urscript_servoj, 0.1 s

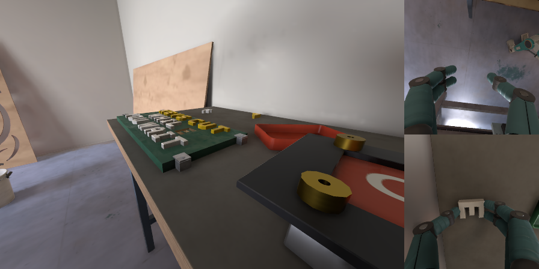R joints 75 97 -57 83 100 -81 -148, 488 -532 22, -1 0 -100, -91 42 1, 42, tips 0 -30 145, 12 29 147, -12 29 147. L joints 80 143 -76 98 -58 78 -139, 251 636 153, 0 0 -100, -43 -90 0, 56, tips 0 37 145, 12 -35 147, -12 -36 146. Torso joints 385. Base. Camera 183 31 130, 88 32 -34, 34 -94 0
servoj([1.3134, 1.6961, -0.9907, 1.4531, 1.7429, -1.4208, -2.5914]) # right
rq_move(171) # right
set_thumb([0.000, -0.030, 0.145]) # right
set_index([0.012, 0.029, 0.147]) # right
set_middle([-0.012, 0.029, 0.147]) # right
servoj([1.4050, 2.4874, -1.3273, 1.7138, -1.0041, 1.3663, -2.4278]) # left
rq_move(142) # left
set_thumb([0.000, 0.037, 0.145]) # left
set_index([0.012, -0.035, 0.147]) # left
set_middle([-0.012, -0.036, 0.146]) # left
set_torso([0.385])
set_base([0.000, 0.000, 0.0000])

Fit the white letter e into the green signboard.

servoj([1.3323, 1.7072, -0.9761, 1.4561, 1.7474, -1.4552, -2.5898]) # right
rq_move(200) # right
set_thumb([0.000, -0.016, 0.141]) # right
set_index([0.012, 0.018, 0.144]) # right
set_middle([-0.012, 0.019, 0.145]) # right
servoj([1.4053, 2.4875, -1.3282, 1.7134, -1.0039, 1.3660, -2.4287]) # left
set_index([0.012, -0.036, 0.147]) # left
